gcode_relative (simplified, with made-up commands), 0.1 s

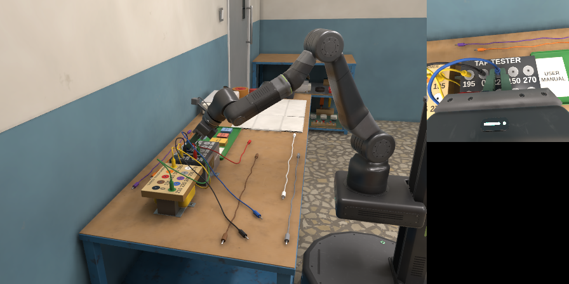R 716 181 118, 64 0 -77, 0 -100 0, 11. Base. Camera 288 1344 628, 26 -89 -38, -96 -27 -3

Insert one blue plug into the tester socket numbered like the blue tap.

G91 G1 X-0.4 Y0.0 Z0.4 A0.0 B0.0 C0.0 S26.1
